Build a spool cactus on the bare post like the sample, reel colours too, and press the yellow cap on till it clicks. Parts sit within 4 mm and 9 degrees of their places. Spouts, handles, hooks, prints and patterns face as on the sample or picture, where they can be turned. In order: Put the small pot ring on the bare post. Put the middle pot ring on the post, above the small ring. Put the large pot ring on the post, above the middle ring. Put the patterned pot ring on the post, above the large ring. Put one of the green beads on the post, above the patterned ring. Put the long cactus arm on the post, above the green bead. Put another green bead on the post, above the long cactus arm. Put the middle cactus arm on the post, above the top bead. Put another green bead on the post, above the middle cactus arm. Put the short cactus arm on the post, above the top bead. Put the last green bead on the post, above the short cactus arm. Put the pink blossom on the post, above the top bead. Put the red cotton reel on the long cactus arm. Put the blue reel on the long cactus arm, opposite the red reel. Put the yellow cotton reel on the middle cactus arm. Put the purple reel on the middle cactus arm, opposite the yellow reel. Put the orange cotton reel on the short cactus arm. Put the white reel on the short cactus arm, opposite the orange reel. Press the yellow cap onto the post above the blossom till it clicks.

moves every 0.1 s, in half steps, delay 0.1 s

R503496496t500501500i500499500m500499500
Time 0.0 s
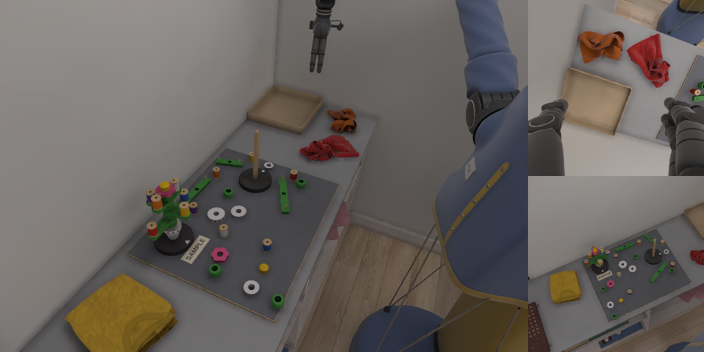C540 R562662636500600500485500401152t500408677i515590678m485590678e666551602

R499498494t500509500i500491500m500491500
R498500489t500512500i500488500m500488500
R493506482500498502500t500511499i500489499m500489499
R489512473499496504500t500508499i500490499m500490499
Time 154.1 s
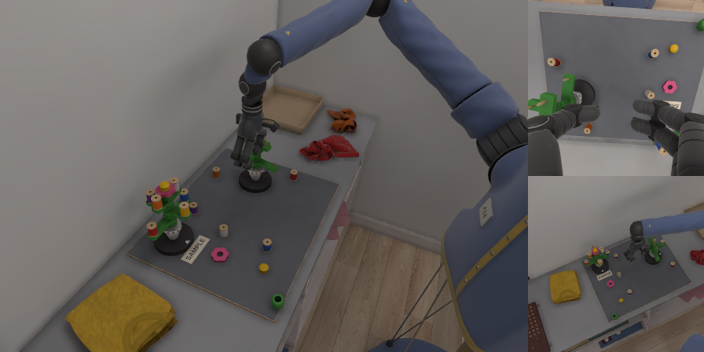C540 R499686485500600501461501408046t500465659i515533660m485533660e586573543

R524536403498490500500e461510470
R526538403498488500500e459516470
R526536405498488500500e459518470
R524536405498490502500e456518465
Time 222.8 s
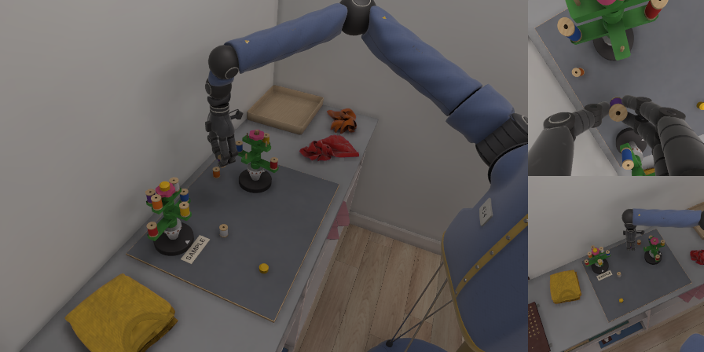C540 R474694503500600499559499419016t500480676i515519678m485519677e575583540

R569470547500516498500e561470536
R563490542500514498500e553484534
R551506530500508498500
R533518518
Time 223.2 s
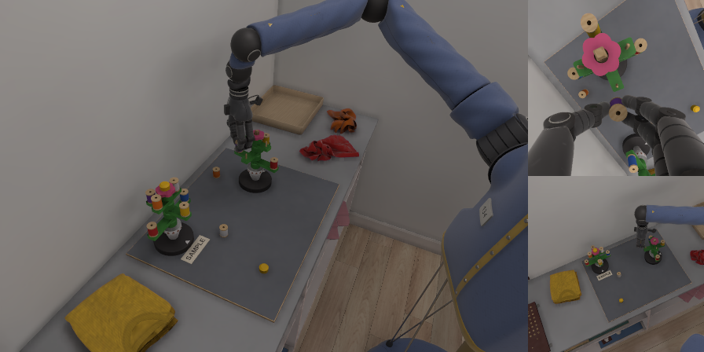C540 R490688514500600499548499412016t500480676i515519678m485519677e592578551

R515518509
R506510501
R504502499
hold
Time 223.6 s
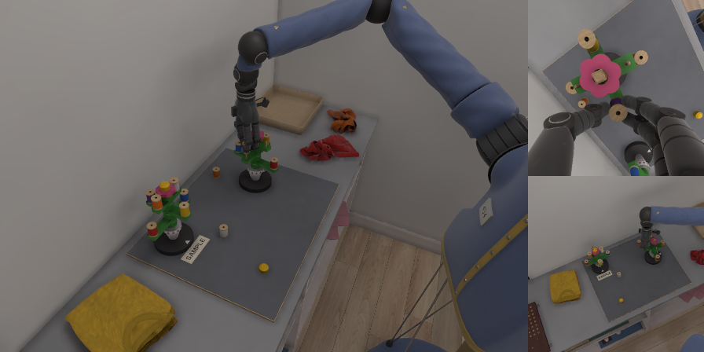C540 R493692516501600499548499412016t500480676i515519678m485519677e593579553

R502498498
hold
hold
hold
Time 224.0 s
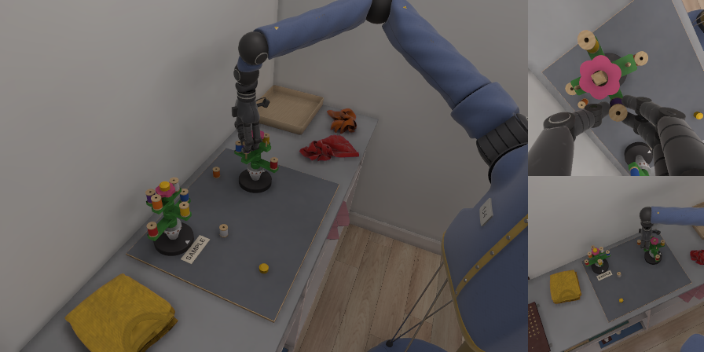C540 R493692516501600499548499412016t500480676i515519678m485519677e593580553

R503496496
hold
hold
hold
R500500498498502498500
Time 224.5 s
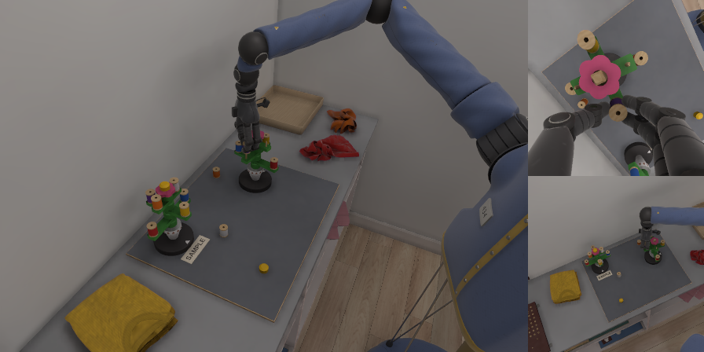C540 R493692516501600499548499412016t500480676i515519678m485519677e593580553

R501504496497502495500
R501506496
R500506498
R502506498
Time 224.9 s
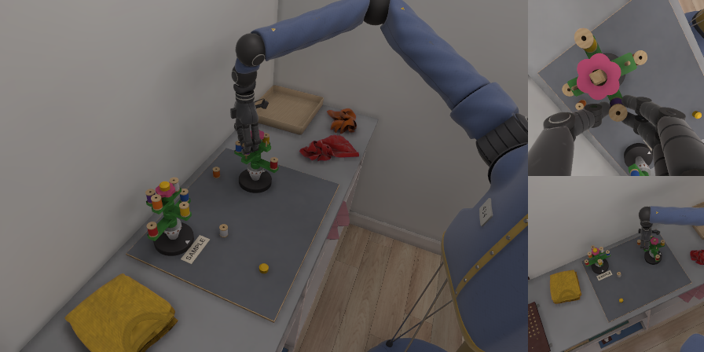C540 R493694516503600497547496412016t500480676i515519678m485519677e591581552

R502508498
R503508496
R503508496
R503510496
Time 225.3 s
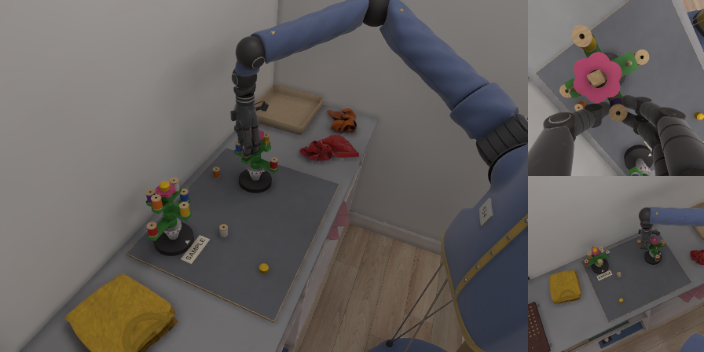C540 R493696516503600497547496412016t500480676i515519678m485519677e591582553

R503512496
R503510496
R502506498
R502502498
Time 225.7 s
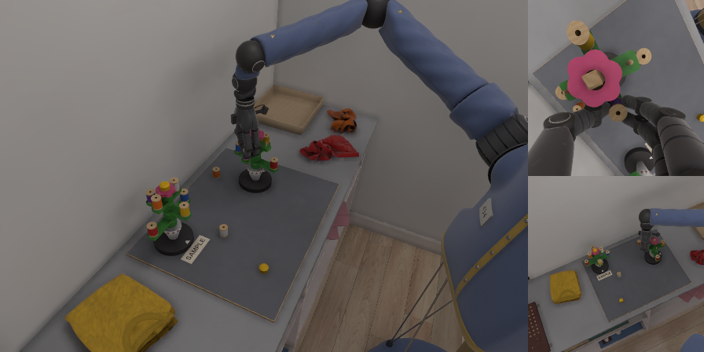C540 R493699516503600497547496412016t500480676i515519678m485519677e590583553

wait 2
Rt500507497i500494498m500494498
Rt500503499i500498499m500498499
Rt500499500i500501500m500501500
Rt500498500i500502500m500502500
Rt500497500i500503500m500503500
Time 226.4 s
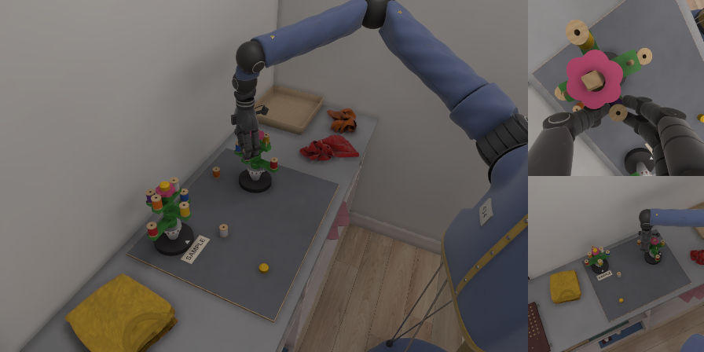C540 R493699516503600497547496412019t500479676i515520678m485520678e590584553

Rt500496500i500504500m500504500
Rt500495500i500505500m500505500
Ri500504500
Ri500503500
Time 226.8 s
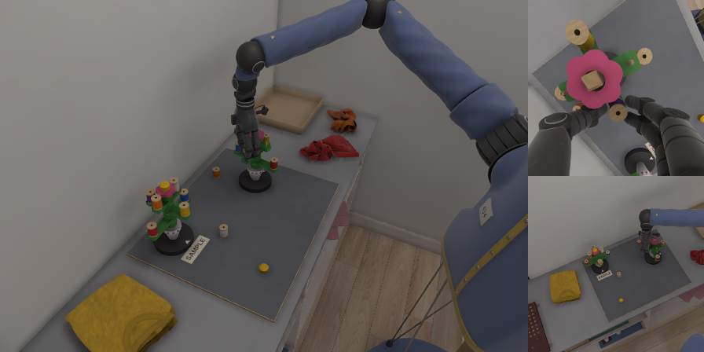C540 R493699516503600497547496412028t500474676i515524678m485525678e590584553

hold
R501494496
R500484498
R498472500
R484460507e489482484
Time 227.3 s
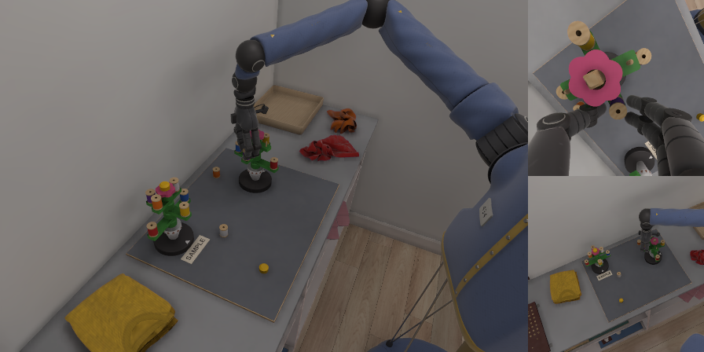C540 R493696516503600497547496412031t500472676i515526678m485526678e591583553

R468458517
R444474528
R425500541502500500500
R425534545
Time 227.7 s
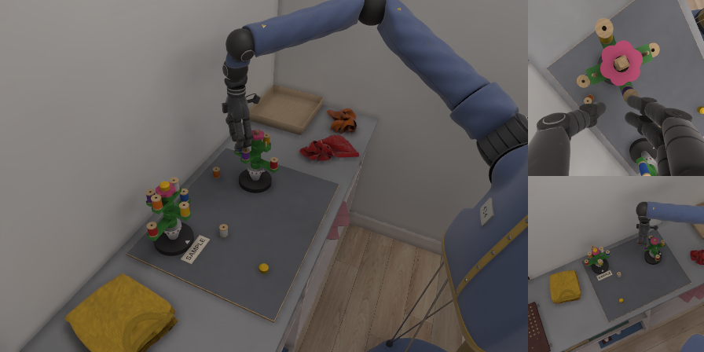C540 R481692522503600497547496412032t500472676i515527678m485526678e584581546

R431562542502500502500e441544469
R449580535503500505500e449552478
R460588529e456560486
R467592524e461568491
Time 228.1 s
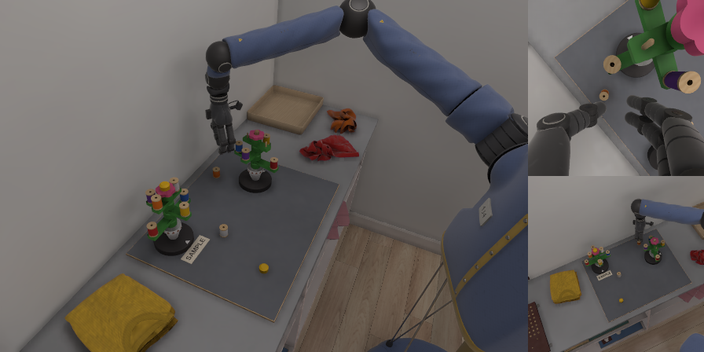C540 R469706530503600498547497412032t500472676i515527678m485526678e575587542

R472590519e466582498
R479580514e475578502
R488564510501500504500
R495540503
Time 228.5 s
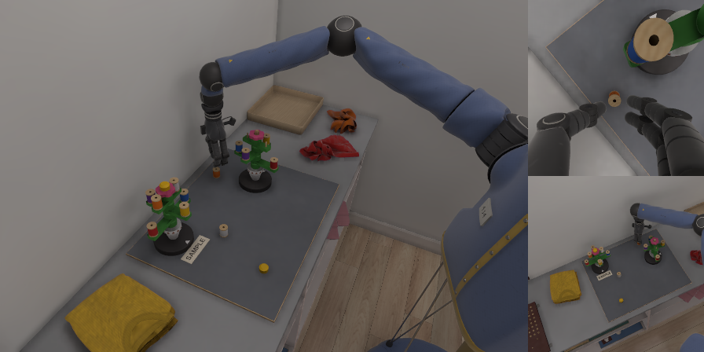C540 R463724534502600498547497412032t500472676i515527678m485526678e568602540

R500522498502500502500
R501508496
hold
R502500498
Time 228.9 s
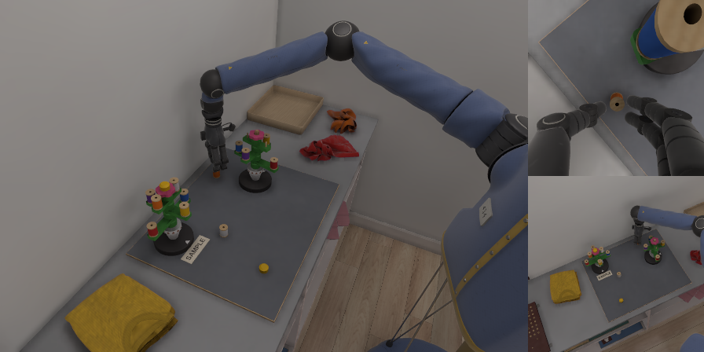C540 R463729535501600499547499412032t500472676i515527678m485526678e567606541

hold
hold
hold
hold
R502506498
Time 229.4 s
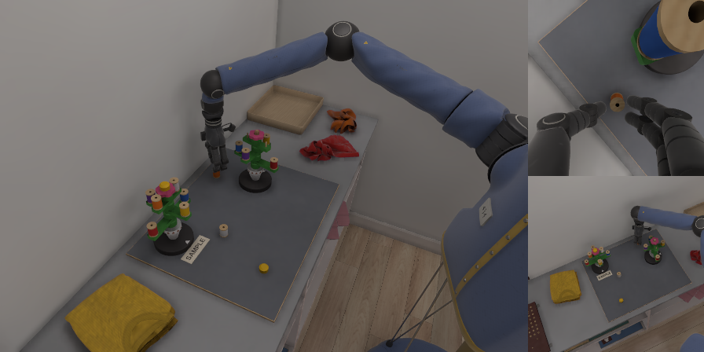C540 R463730535501600499547499412032t500472676i515527678m485526678e567606541

R502518498
R502526498e488536498
R500528498e491546502
R502522498e492538501
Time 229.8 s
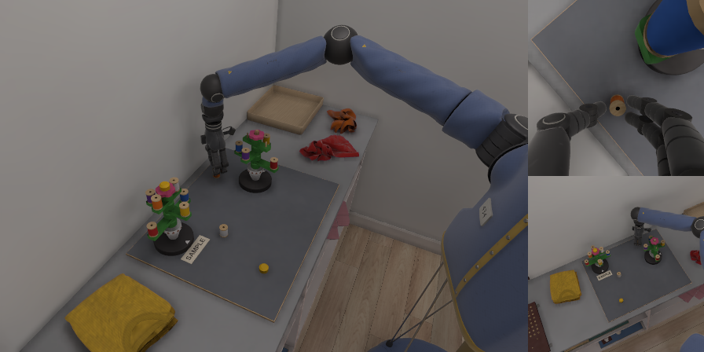C540 R463735535501600499547499412032t500472676i515527678m485526678e566611542

R502514498
R503502496
R503498496
hold
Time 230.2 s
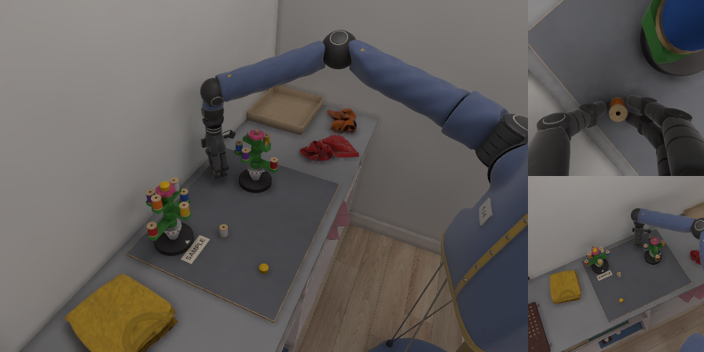C540 R463737535501600499547499412032t500472676i515527678m485526678e566613542

hold
Rt500507500i500492500m500493500
Rt500500501i500499500m500500501
Rt500504499i500497499m500497499
Rt500504500i500496500m500495500
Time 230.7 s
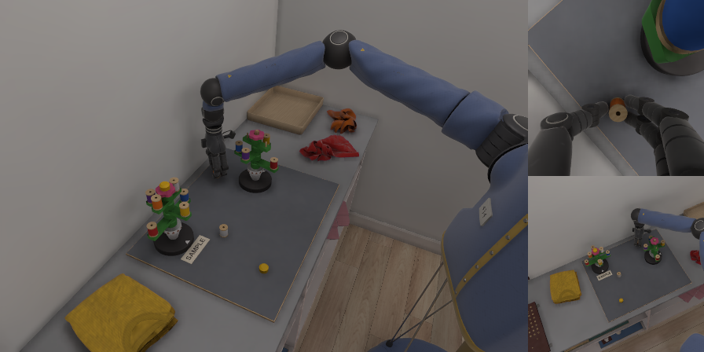C540 R463738535501600499547499412026t500475676i515523678m485524678e566613542

Ri500496500m500495500
hold
Rt500501500i500499500m500499500
Rt500505498i500496499m500496498
Rt500510496i500493497m500493497
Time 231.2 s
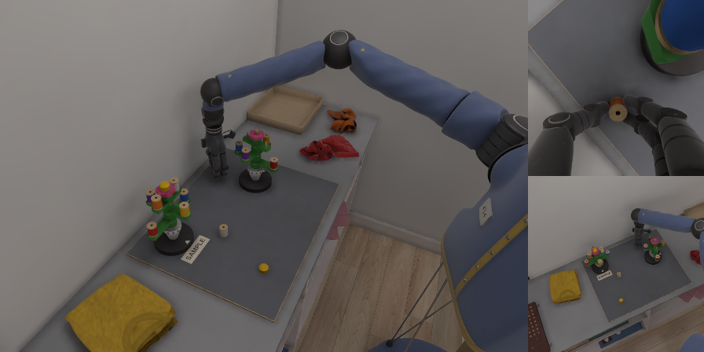C540 R463737535501600499547499412020t500478677i515521678m485521678e566613542

Rt500511496i500492497m500492497
R502490498t500511496i500492497
R503478496m500492498
R507458493
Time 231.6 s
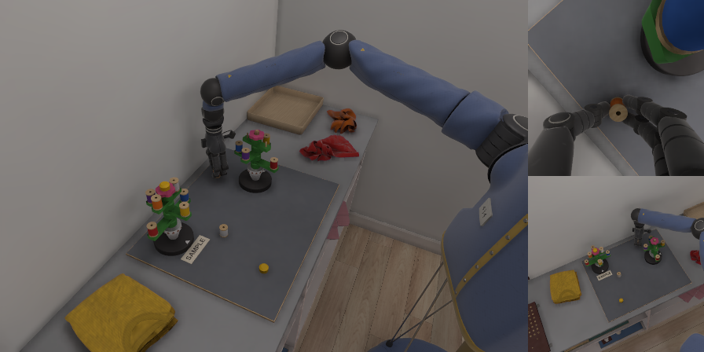C540 R463737535501600499547499412017t500480676i515520677m485519677e566613542

R514436490500502500500
R523418486500512500500
R532406480500522500500
R539398475500530498500e530458516
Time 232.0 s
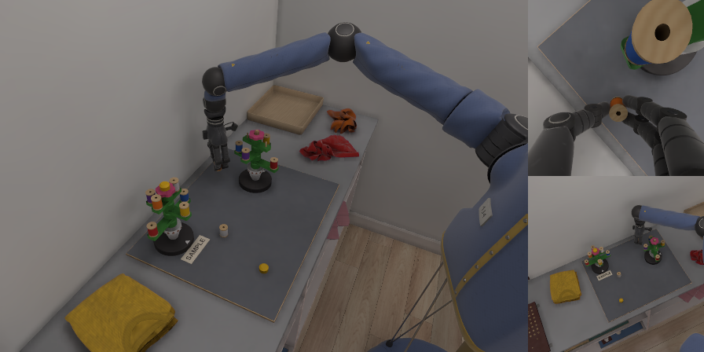C540 R466725533500600499544499410017t500480676i515520677m485519678e571607545

R542396471500532498500e529442507
R544398470500532498500e530430502
R546400472498532498500e533428500
R550400473498534498500e536432501
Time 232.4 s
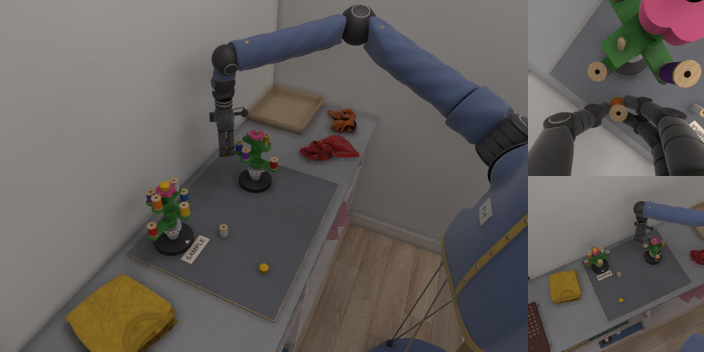C540 R474704528500600500523500403017t500480676i515520677m485519678e580594549

R556404474498534498500e539448507
R566412476500532498500e549448511
R577422480500532498500e558446515
R586444485498532498500e565452520
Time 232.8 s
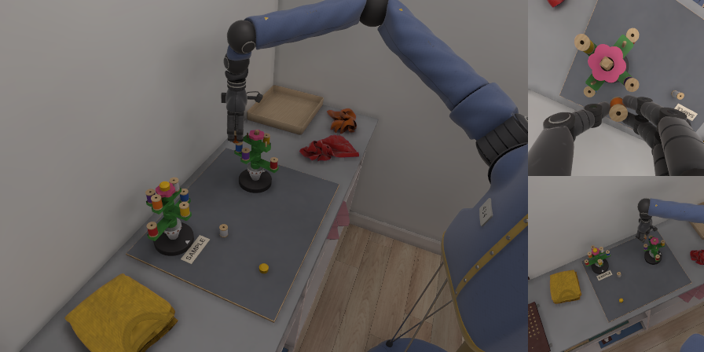C540 R486684523499600499498499400017t500480676i515520677m485519678e591580552

R595468491498532498500e572468528
R590494496498526498500e565494534
R573516501498518498500e546516535
R549524501498512498500
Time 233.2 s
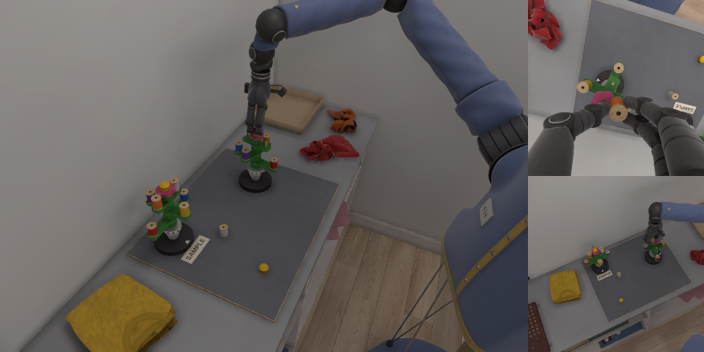C540 R505677521499600499476499403017t500480676i515520677m485519678e607572558

R525522498
R509512496
R505504497
R505498497500500498500
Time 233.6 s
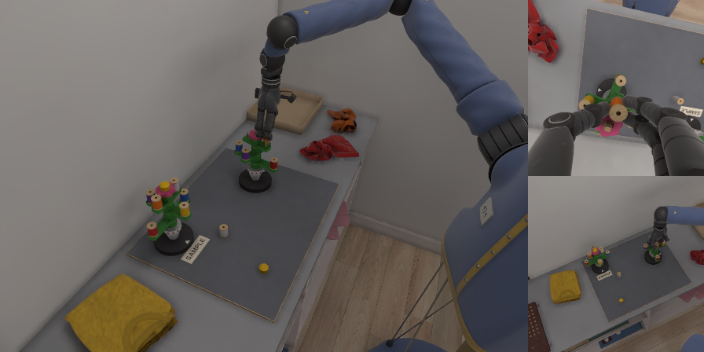C540 R511682522499600499471498404017t500480676i515520677m485519678e611575562

hold
R500498498
R500498498
hold
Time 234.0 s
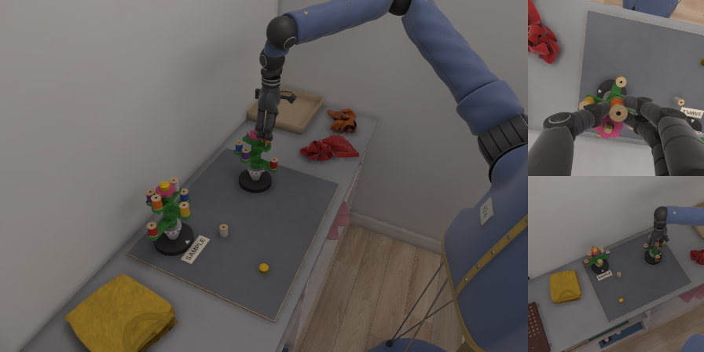C540 R511682522500600499471499404017t500480676i515520677m485519678e611575562

hold
hold
R500500500499500504500
R498506502
R500508502497500504500
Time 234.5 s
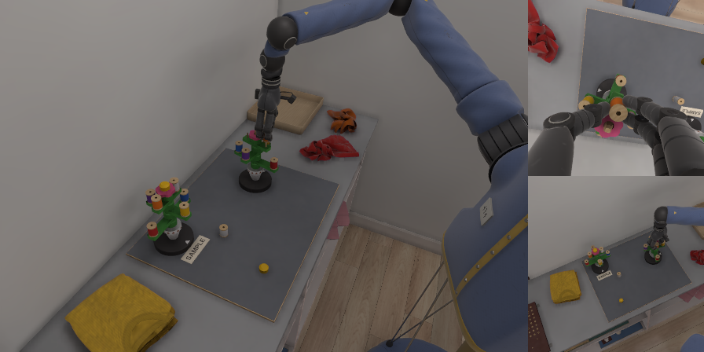C540 R511683522499600498471498404017t500480676i515520677m485519678e612576563

R500506500
R502506498
R503508496
R503508496
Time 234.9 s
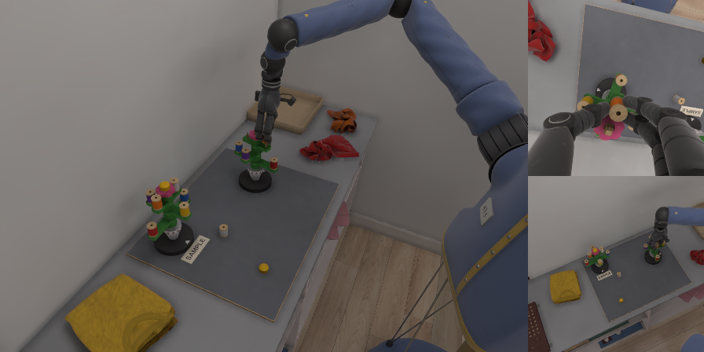C540 R511685522498600497471497404017t500480676i515520677m485519678e612578564

R500508498
R502508498
R504510501
R504510501
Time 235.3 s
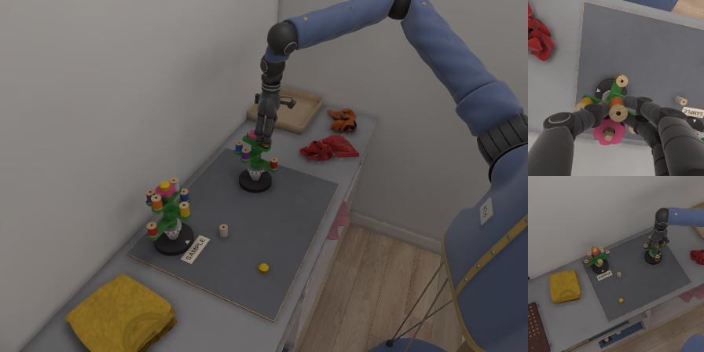C540 R511688523498600497471497404017t500480676i515520677m485519678e612580565

R504508499
hold
hold
hold
Rt500505499i500496499m500496499
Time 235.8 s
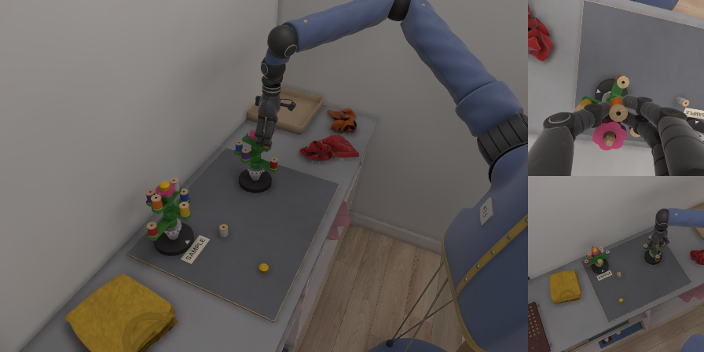C540 R511689523498600497471497404017t500480676i515520677m485519678e612580565

R502498498t500499500i500499500m500499500
Rt500499500i500502500m500502500
Rt500498500i500503500m500503500
Rt500497500i500504500m500504500
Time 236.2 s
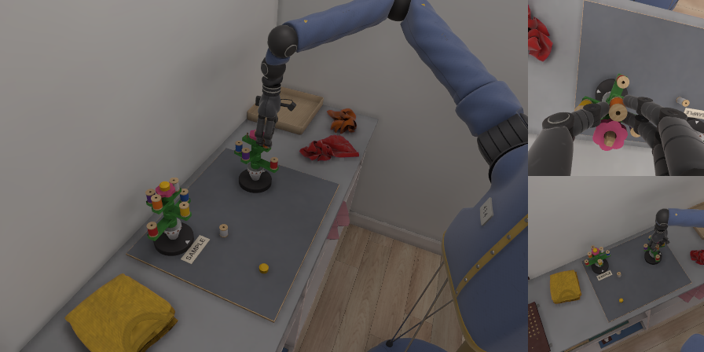C540 R511689523498600497471497404021t500478676i515522678m485521678e612581565

Rt500495500i500505500m500505500
Ri500503500
Rt500497500i500502500m500503500
hold
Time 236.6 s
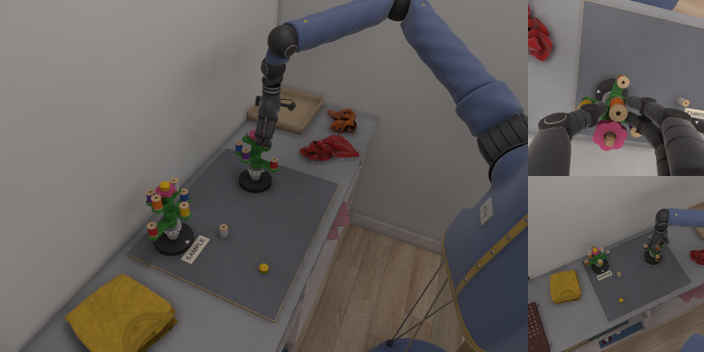C540 R511690523498600497471497404031t500473676i515526678m485526678e612581565

hold
R501490496
R499480496
R492468486e490482486
R483458472
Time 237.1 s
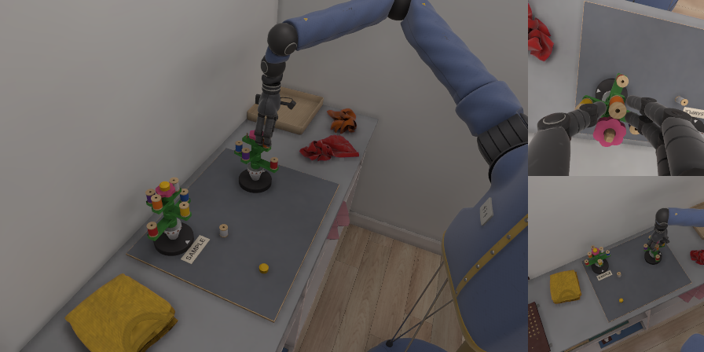C540 R510686522498600497471497404032t500472676i515526678m485526678e612578564

R470462454
R461482436
R455508423502500498500e429492454
R453528416e423502453
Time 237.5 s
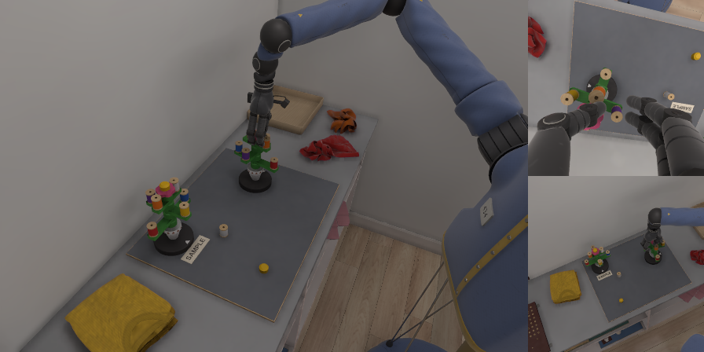C540 R503682512498600497471497404032t500472676i515526678m485526678e605575559

R454540416e425512456
R458546417e428518458
R462548418e430524459
R462550418e431528457
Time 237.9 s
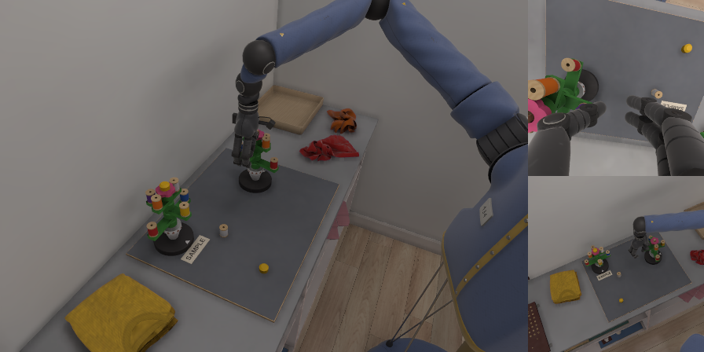C540 R493692494499600499471498404032t500472676i515526678m485526678e589575548

R462554420500500500500e431532455
R464556420e431536453
R468560421e435538453
R471562424e439540454
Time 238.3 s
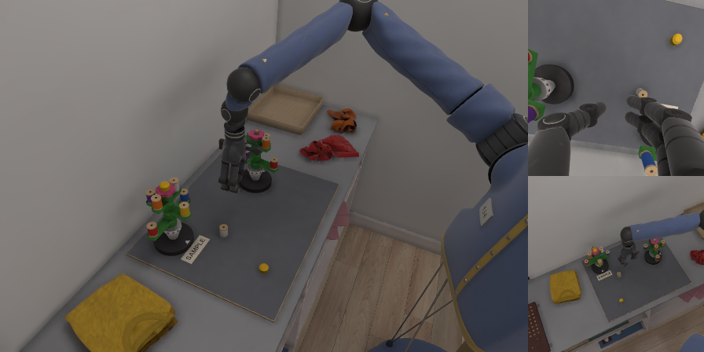C540 R485704477500600499471499404032t500472676i515526678m485526678e573581536

R476566431e443544457
R479568439e448548460
R482566454500500500500e456546465
R489560470
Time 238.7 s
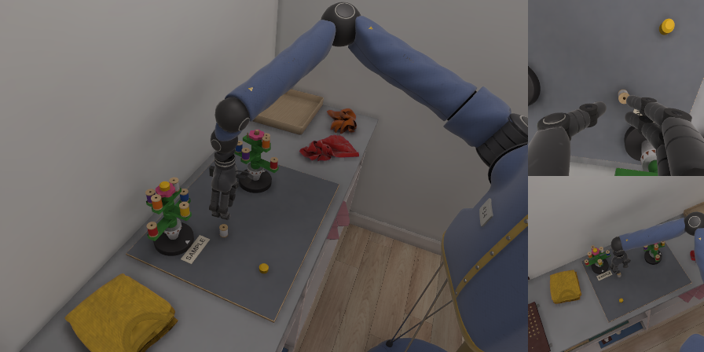C540 R479722461501600499471499404032t500472676i515526678m485526678e558591524

R495542485
R501528492
R501514496
hold
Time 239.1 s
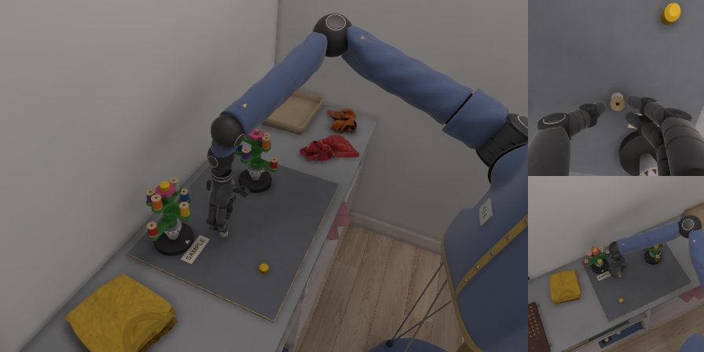C540 R478729459500600499471499404032t500472676i515526678m485526678e556595522

R500500498
hold
hold
R502496498
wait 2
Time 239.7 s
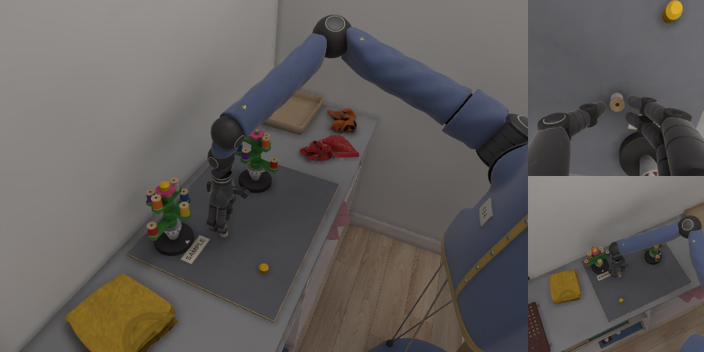C540 R478729459500600499471499404032t500472676i515526678m485526678e556596523

hold
R502506498
R502518498
R502526498
R500528498
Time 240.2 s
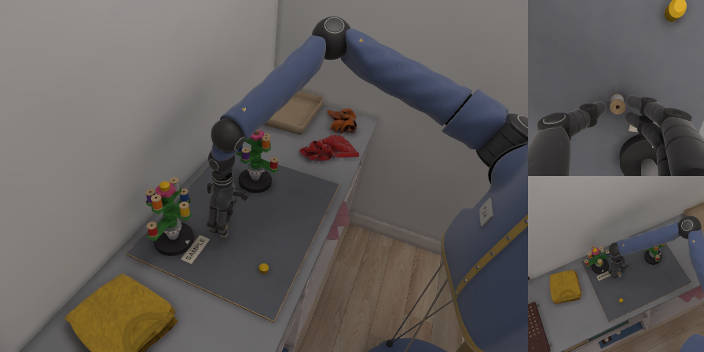C540 R478733459500600499471499404032t500472676i515526678m485526678e555599523

R500522498
R502514498
R502504498
hold
